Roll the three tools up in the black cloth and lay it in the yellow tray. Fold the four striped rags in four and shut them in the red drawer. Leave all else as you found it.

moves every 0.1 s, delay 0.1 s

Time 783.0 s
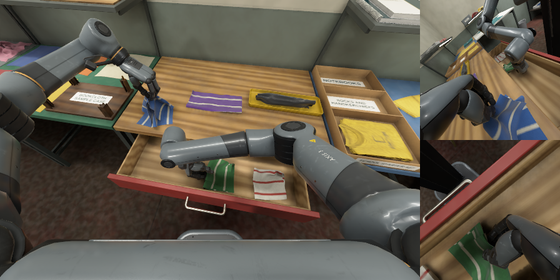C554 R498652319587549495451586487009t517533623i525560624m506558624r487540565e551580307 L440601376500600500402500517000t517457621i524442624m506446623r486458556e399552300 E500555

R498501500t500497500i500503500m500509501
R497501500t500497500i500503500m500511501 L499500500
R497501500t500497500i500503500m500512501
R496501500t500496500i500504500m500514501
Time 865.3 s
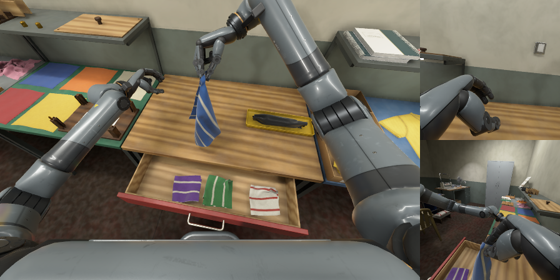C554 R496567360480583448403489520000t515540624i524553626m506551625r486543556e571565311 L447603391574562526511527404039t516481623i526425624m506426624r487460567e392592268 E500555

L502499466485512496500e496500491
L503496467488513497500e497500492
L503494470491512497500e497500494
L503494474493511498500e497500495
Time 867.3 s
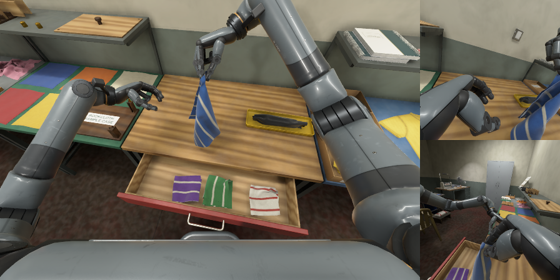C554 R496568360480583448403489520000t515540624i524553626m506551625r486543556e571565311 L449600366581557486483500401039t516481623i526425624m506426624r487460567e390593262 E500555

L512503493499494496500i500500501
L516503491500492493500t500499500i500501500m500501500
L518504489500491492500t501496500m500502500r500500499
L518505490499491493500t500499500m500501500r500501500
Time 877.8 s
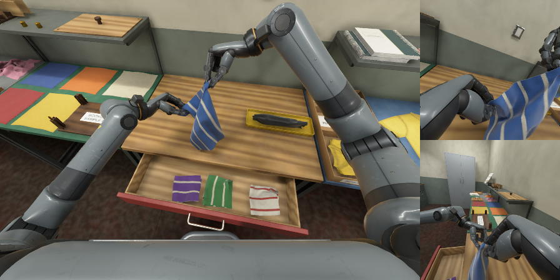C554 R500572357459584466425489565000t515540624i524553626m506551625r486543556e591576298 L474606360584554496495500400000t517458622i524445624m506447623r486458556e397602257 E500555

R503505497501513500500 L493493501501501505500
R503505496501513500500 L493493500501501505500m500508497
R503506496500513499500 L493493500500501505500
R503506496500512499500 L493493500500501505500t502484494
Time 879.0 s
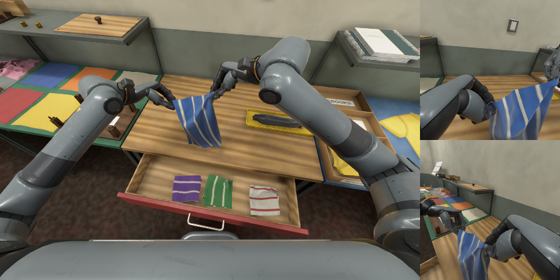C554 R504580354449586495474490596000t515540624i524553626m506551625r486543556e601583285 L464597360567574494489502401000t517458623i524445624m506448624r486458556e389592263 E500555

R502509496500513499500 L494491499502502507500
R502508496500512499500 L495491498503502507500
R502508496499512499500 L495491499503502507500
R502509496499513499500 L495491499503502507500
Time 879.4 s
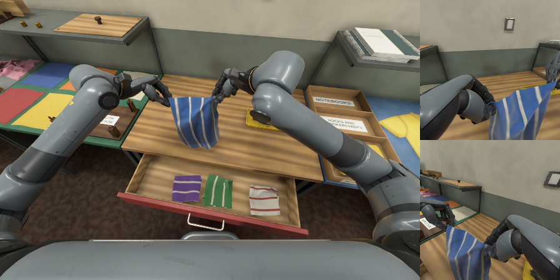C554 R505583353451587505493490599000t515540624i524553626m506551625r486543556e600587283 L462593360559580496486505401000t516458623i524445624m506448624r486458556e387588264 E500555

R501509497500513499500 L495491499503501507500
R501508497500511499500 L495491498503501507500
R501506497499508499500 L497493498502501505500
R501505498499506499500 L498495499501501504500
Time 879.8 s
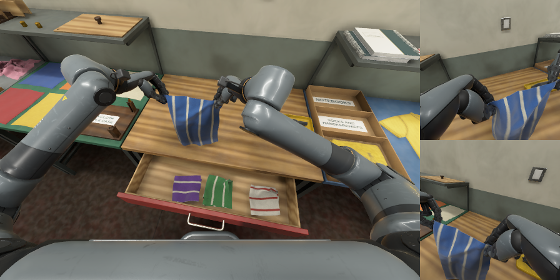C554 R506587351453587514512491599000t515540624i524553626m506551625r486543556e597590282 L459590360550587498484508402000t516458623i524445624m506448624r486458556e385584265 E500555

hold
R500500500500501500500
hold
hold
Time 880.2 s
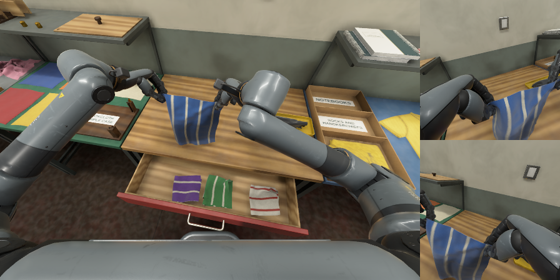C554 R506588351455588516517491598000t515540624i524553626m506551625r486543556e596591282 L458589359547588499482508402000t516458623i524445624m506448624r486458556e384583266 E500555

hold
hold
hold
hold
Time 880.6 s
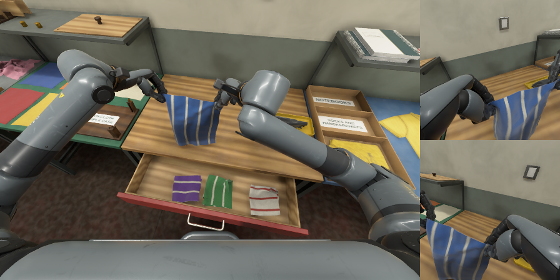C554 R506588351455588516517491598000t515540624i524553626m506551625r486543556e596591283 L458589359547588499482508402000t516458623i524445624m506448624r486458556e384583266 E500555

hold
hold
hold
hold
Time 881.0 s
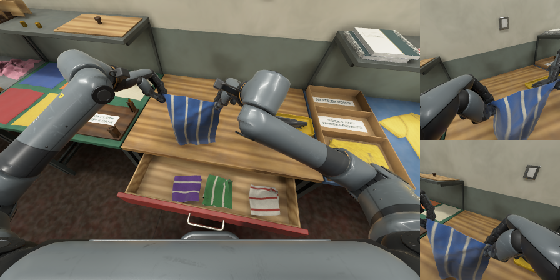C554 R506588351455588516517491598000t515540624i524553626m506551625r486543556e596591283 L458589359547588499482508402000t516458623i524445624m506448624r486458556e384583266 E500555

hold
hold
hold
hold
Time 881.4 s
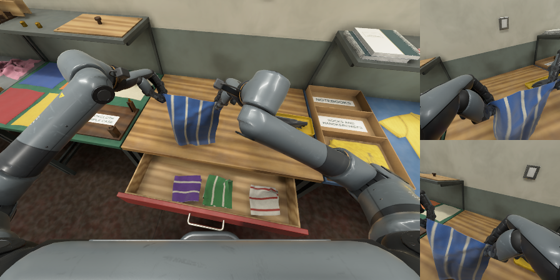C554 R506588351455588516517491598000t515540624i524553626m506551625r486543556e596591283 L458589359547588499482508402000t516458623i524445624m506448624r486458556e384583266 E500555

hold
hold
hold
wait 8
L500500500501499501500
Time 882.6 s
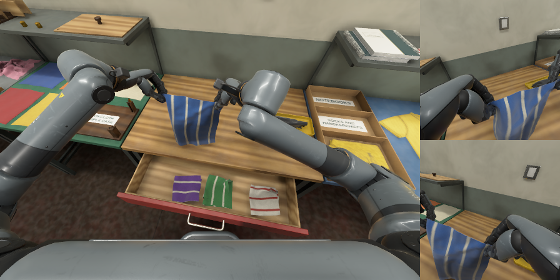C554 R506588351455588516517491598000t515540624i524553626m506551625r486543556e596591283 L458589359547588499482508402000t516458623i524445624m506448624r486458556e384583266 E500555

R500500500500500499500 L500500500501497502500
L501500499501495504500
R500500500500500499500 L501499499501495506500
L500498500501494507500
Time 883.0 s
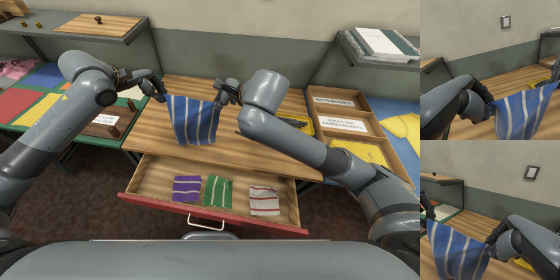C554 R506588351456588516517491598000t515540624i524553626m506551625r486543556e596590283 L458589359544590502486509401000t516458623i524445624m506448624r486458556e384583266 E500555

R501500500500500499500 L500499500501493507500
R501500500499500498500 L501500499500493507500
L501499499500493507500
R499500500500501499500 L501499500500493507500
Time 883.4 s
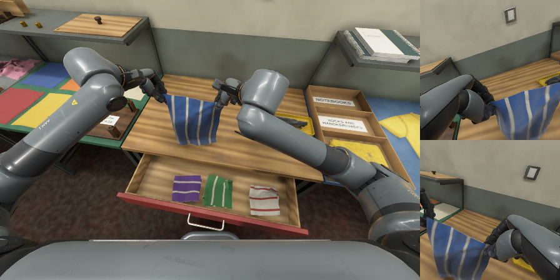C554 R506589351457589515517491598000t515540624i524553626m506551625r486543556e596590284 L458588359534594506495509400000t516458623i524445624m506448624r486458556e385581269 E500555

R500500499500501498500 L501500500500493507500
L501500499500494507500
R500499500500500499500 L501499499500494507500
R500499500500500499500 L501499500499493506500
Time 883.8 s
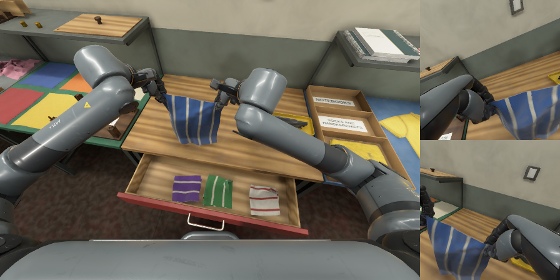C554 R506589351459590515517491598000t515540624i524553626m506551625r486543556e595589285 L458589359523597509504509400000t516458623i524445624m506449624r486458556e386579273 E500555

R500500500500500499500 L500500500499494506500
R500500500500500499500 L500500500499496505500
L501500500500497503500
hold
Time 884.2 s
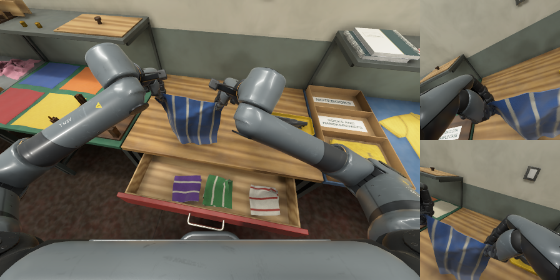C554 R506589351461591515517491598000t515540624i524553626m506551625r486543556e595589285 L458588359514599510512508401000t517458623i524445624m506449624r486458556e388578278 E500555

L500500500500499501500
hold
hold
hold
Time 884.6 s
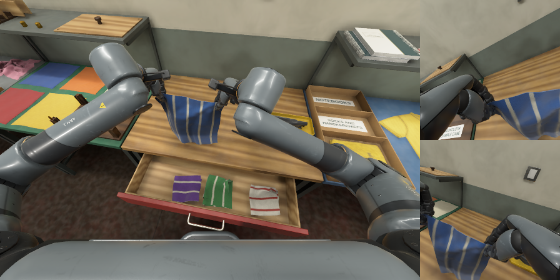C554 R506589351461591515517491598000t515540624i524553626m506551625r486543556e595589285 L458588360512599511514509401000t517458623i524445624m506449624r486458556e388578279 E500555

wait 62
R500498500 L500498499500502499500
R500496500 L500496499500503497500
R500494500 L499494500500505496500
R500492499 L499492500501507495500
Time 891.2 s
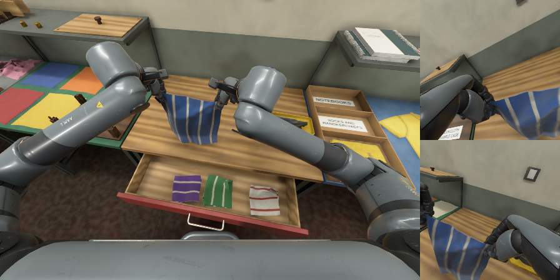C554 R506588351461591515517491598000t515540624i524553626m506551625r486543556e595589286 L458588359514598510512508401000t517458623i524445624m506449624r486458556e388578278 E500555

R500491499 L499491500501508494500
R500491500 L499491500500509494500
R500491500 L498491500500509494500
R500492500 L498492500500508494500
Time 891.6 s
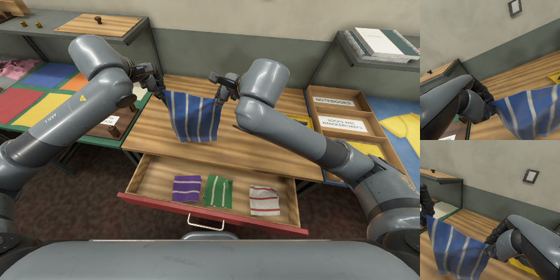C554 R506584351461591515517491598000t515540624i524553626m506551625r486543556e594588287 L458584359523597509500509400000t516458623i524445624m506449624r486458556e386578275 E500555

R500493500 L499494500500506495500
R500495500 L500496500500504497500
hold
hold
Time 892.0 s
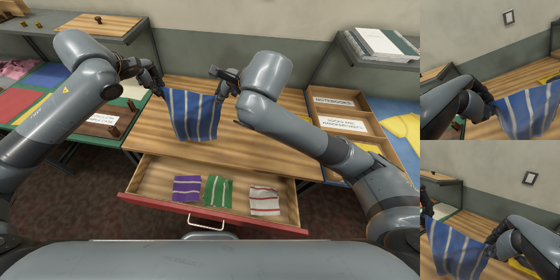C554 R506581351461591515517491598000t515540624i524553626m506551625r486543556e594587289 L458581359531595506492509401000t516458623i524445624m506449624r486458556e385578272 E500555

L500499500
hold
hold
hold
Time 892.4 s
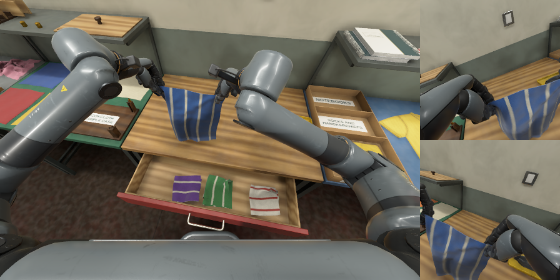C554 R506581351461591515517491598000t515540624i524553626m506551625r486543556e594587289 L458581359531595506491509401000t516458623i524445624m506449624r486458556e385578272 E500555

hold
hold
hold
L500500500
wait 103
R497500502499500499500e499495504 L497502502499500499500
R493500504 L493504504
R488501506499500498500 L489507507499501498500
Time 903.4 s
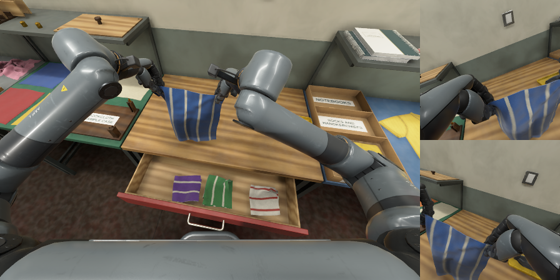C554 R505581352462591514517492598000t515540624i524553626m506551625r486543556e592586291 L457582360532595505492508401000t516458623i524445624m506449624r486458556e384578272 E500555

R485502508498500498500 L486510508498502496500
R484503509498500497500 L485512509498502495500
R485504509498500497500 L486514509498502496500
R490505506498500497500 L490516506498502496500
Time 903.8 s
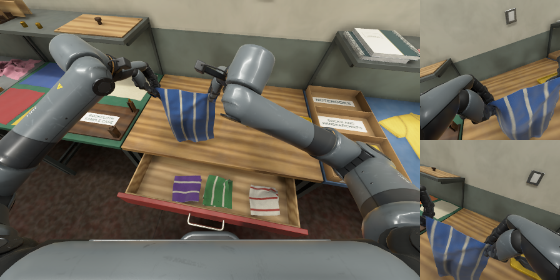C554 R500582355465593512517493598000t515540624i524553626m506551625r486543556e588584295 L452586363537593502490506401000t516458623i524445624m506448624r486458556e384580269 E500555

R496507503499500497500 L495518503499503495500
R500509501 L500518501499503495500
R503510499500501498500 L503516500499503495500
R506510499 L507515499500503496500
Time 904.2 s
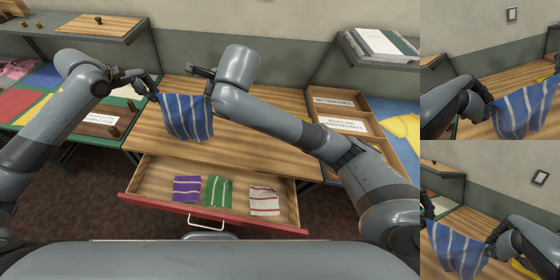C554 R498586356468594511517495598000t515540624i524553626m506551625r486543556e585584297 L450593365543590498486505401000t516458623i524445624m506448624r486458556e385583267 E500555

R509508499500500499500 L509512498500502498500
R512505498 L512508498500501499500
R515503497 L515504498
R516502497 L516501498
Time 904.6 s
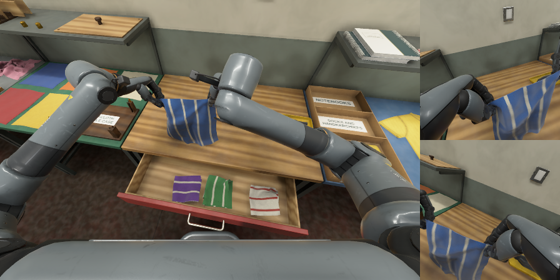C554 R501589356470595511517494598000t515540624i524553626m506551625r486543556e588585294 L454598364547588496483505402000t516458623i524445624m506448624r486458556e387586266 E500555

R516501498 L516501498
R515500499 L516501498
R515500498e514497492 L516501498
R516501498 L515500498
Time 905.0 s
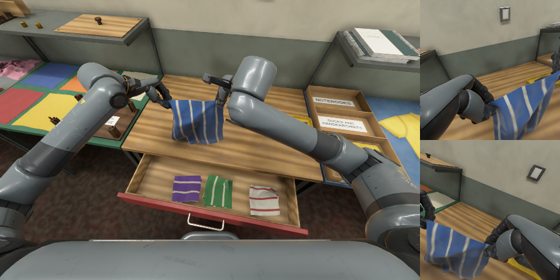C554 R508590355470595511517494598000t515540624i524553626m506551625r486543556e593586290 L461599363547588497483505402000t516458623i524445624m506448624r486458556e389588268 E500555

R516501499 L516501498
R516500499 L516500499
R516501499 L515501499
R515501500 L515501499
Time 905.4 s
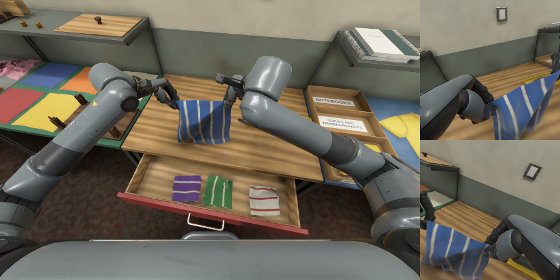C554 R515590354470595511517494598000t515540624i524553626m506551625r486543556e599585286 L467599363547588497483505402000t516458623i524445624m506448624r486458556e391589271 E500555

R513501500 L514500499
R510500500 L511500500
R508500500 L507500500
L503500500
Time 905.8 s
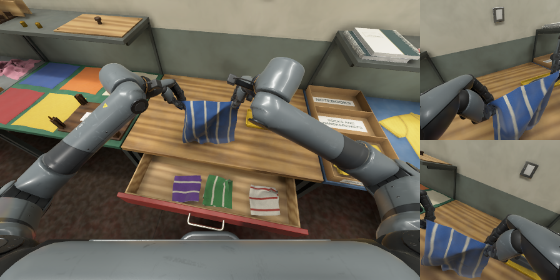C554 R521590354470595511517495598000t515540624i524553626m506551625r486543556e602584282 L473599362547588497483505402000t516458623i524445624m506448624r486458556e394591273 E500555

hold
hold
hold
hold
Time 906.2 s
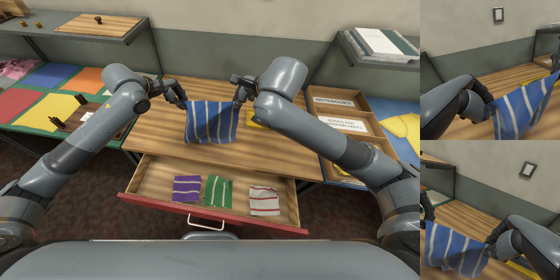C554 R522590354470595511517495598000t515540624i524553626m506551625r486543556e603584281 L474599363547588497483505402000t516458623i524445624m506448624r486458556e394591274 E500555

hold
hold
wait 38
R501502502 L500500503
R501504504500500501500 L501499506500500501500
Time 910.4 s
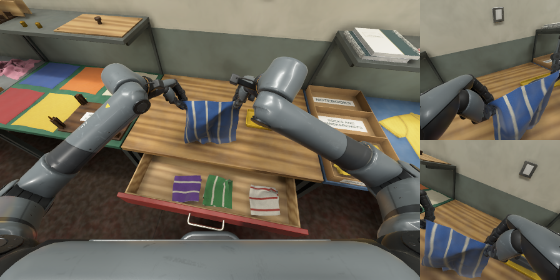C554 R522590354470595511517495598000t515540624i524553626m506551625r486543556e603584281 L474599363547588497483505402000t516458623i524445624m506448624r486458556e394591274 E500555

R502508508500500502500 L502499509
R503510511500500502500 L502499511500500502500
R503511512501500502500 L502500513
R503511513501500503500 L502499514501500502500
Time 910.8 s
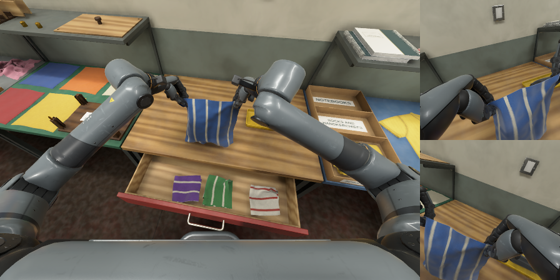C554 R523594358468594510517495598000t515540624i524553626m506551625r486543556e603585280 L475599367545589497483505402000t516458623i524445624m506448624r486458556e396590277 E500555

R502511514501500503500 L502500514
R503511514500500503500 L501502513500500502500
R503512513500500502500 L501505513
R502511513501500502500 L502508513501500501500
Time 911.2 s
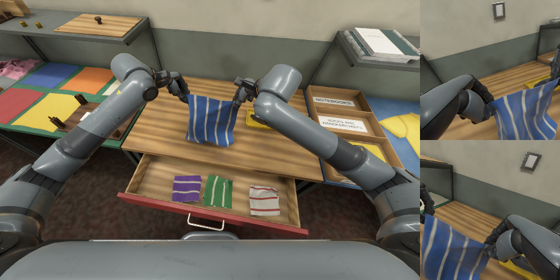C554 R524599364464593511517495598000t515540624i524553626m506551625r486543556e603587279 L475600373542591497482505402000t516458623i524445624m506448624r486458556e398588282 E500555

R502511514501500503500 L502510513501500501500
R502511514 L502510513500499502500
R502511513 L502510513
R502511513 L502511513
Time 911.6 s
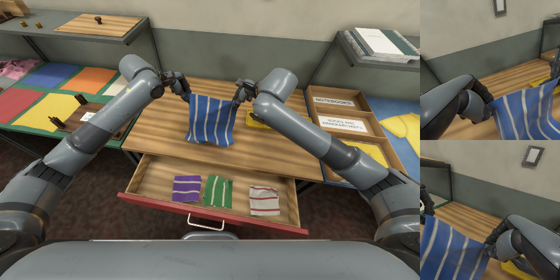C554 R525604370461592511517495598000t515540624i524553626m506551625r486543556e601589279 L476604379540591497483505402000t516458623i524445624m506448624r486458556e402588285 E500555

R502511514501500501500e498499503 L501510513501500500500
R502511513 L502510513
R503512513 L502511513
R502512513 L502511513
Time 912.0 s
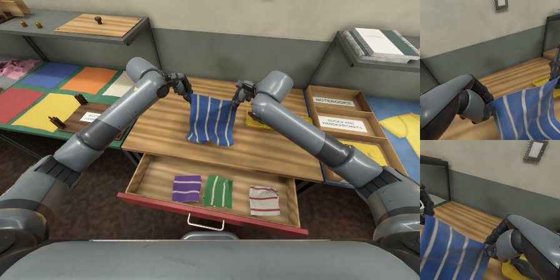C554 R526609376461591512517495598000t515540624i524553626m506551625r486543556e600589280 L477609385540591497483505402000t516458623i524445624m506448624r486458556e405589288 E500555

R502511513 L502510513
R502511513 L502511513
R502511512 L502511512
R502511511 L502510511
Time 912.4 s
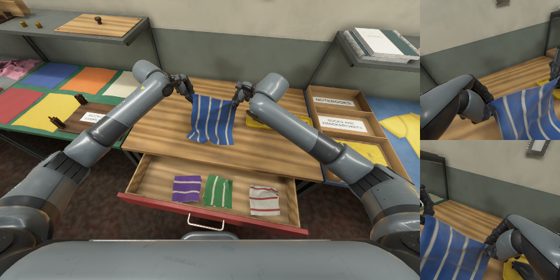C554 R526614382461591512517495598000t515540624i524553626m506551625r486543556e598590282 L478614391540591497483505402000t516458623i524445624m506448624r486458556e409589291 E500555

R501508508 L501508509
R501505505 L501506505
R500502503 L500502502
hold
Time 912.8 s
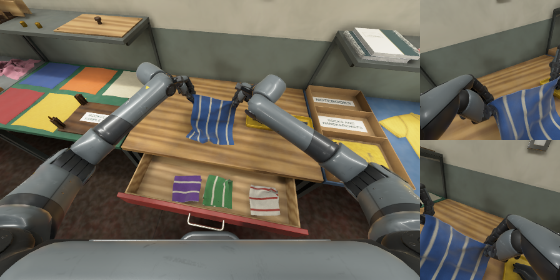C554 R527618385461591512517495598000t515540624i524553626m506551625r486543556e596590283 L478618394540591498483505402000t516458623i524445624m506448624r486458556e412589293 E500555

L500500500
L500500500
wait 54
R501500502499500500500 L501500502499500500500
R501500505 L501500505
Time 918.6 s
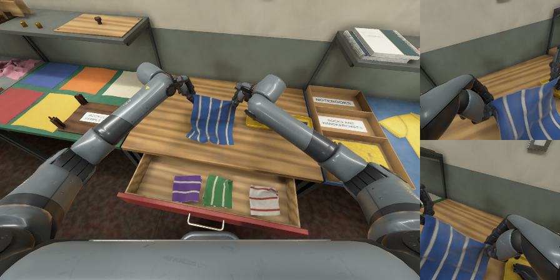C554 R527617386461591512517494598000t515540624i524553626m506551625r486543556e596591283 L478618394540591498483505402000t516458623i524445624m506448624r486458556e412589293 E500555

R502499508499500500500 L502500509498499499500
R502500510499500500500 L502500512498499498500
R503500512498500500500 L503500514498499499500
R503500513 L503500514497498499500
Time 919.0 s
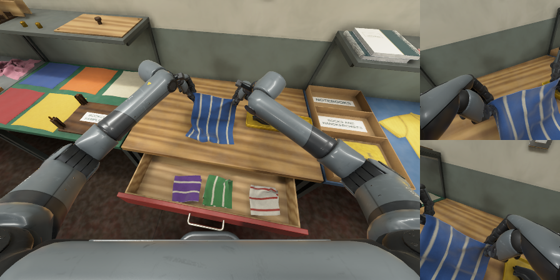C554 R528618389461591510517496598000t515540624i524553626m506551625r486543556e594589286 L479618398542591496484503401000t516458623i524445624m506448624r486458556e415587296 E500555

R504500513499500501500 L504501514497498499500
R504502512499500501500 L504502513498498499500
R504505511 L504505512498498499500
R503508510499500500500 L503508511499498499500
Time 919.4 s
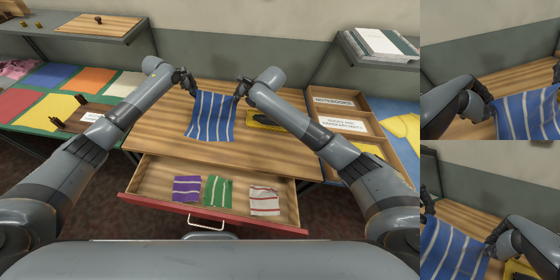C554 R529618394460591508517499599000t515540624i524553626m506551625r486543556e592588289 L481618404543590493486499401000t516458623i524445624m506448624r486458556e420584301 E500555

R503510508 L503510508499498500500
R503511506 L502510506499498500500
R502508504 L502508505
R501505503 L501505503
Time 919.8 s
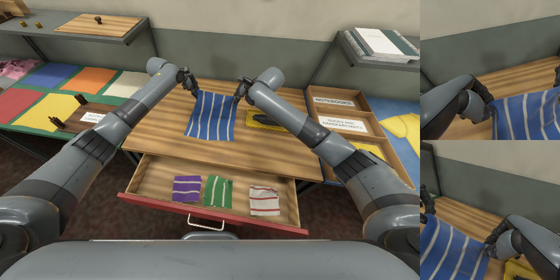C554 R531622398460591507517500599000t515540624i524553626m506551625r486543556e590588291 L482622408544589492489497401000t516458623i524445624m506448624r486458556e425583303 E500555

R500503501 L500502501
hold
L500500500
hold
